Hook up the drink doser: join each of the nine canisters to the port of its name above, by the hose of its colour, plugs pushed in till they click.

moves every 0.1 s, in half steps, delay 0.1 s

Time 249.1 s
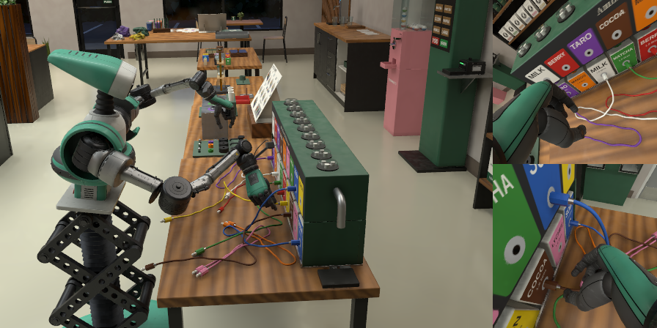C521 R520690655547586519506518402013t515527625i515567625m506543574r490541565l479539559e443663608 L477655769500600499402500478013t515473624i515433625m507457574r490459566l479461560e385631809

R442400429490446518500
R443398422486442520500e471438390
R442402416482438519500e459416383
R442408410480434517500e444412383
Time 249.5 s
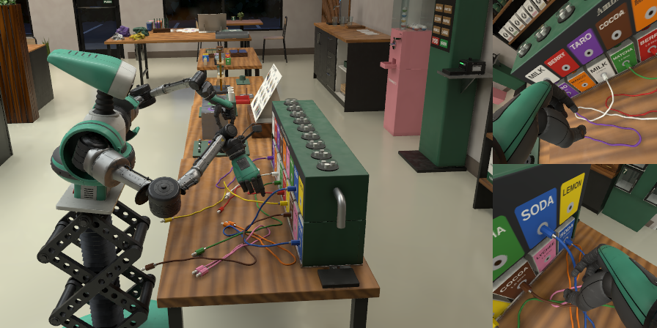C521 R507670640527593525541513410013t515527625i515567625m506543574r490540566l479539559e438651586 L477655769500600499402500478013t515473624i515433625m507457574r490459566l479461560e384631809

R442420407479432516500
R443430406479432513500
R446446408475432511500
R448460413475432508500
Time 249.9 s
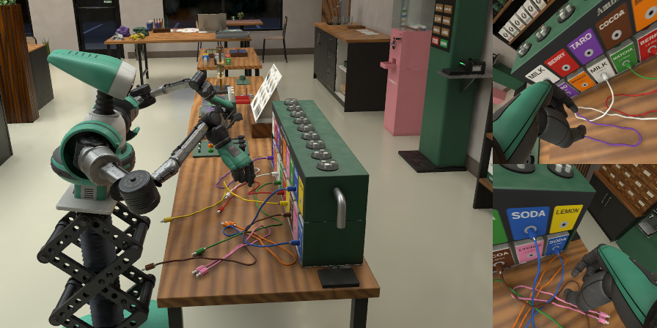C521 R494656619506598517581506441013t515527625i515567625m506543574r490540566l479539559e422640567 L477655769500600499402500478013t515473624i515433625m507457574r490459566l479461560e385631809

R451476418474432507500
R456486425475436502500
R466498441479444501500
R476504460483456499500
